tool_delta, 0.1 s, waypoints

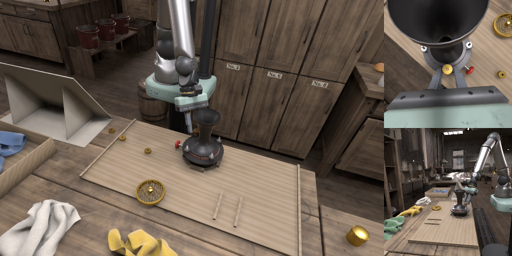R 44 518 650, 19 89 -41, -91 0 -42, 30. Camera 610, 4 62 78, 100 -6 0

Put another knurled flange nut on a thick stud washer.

R500500493501500499500
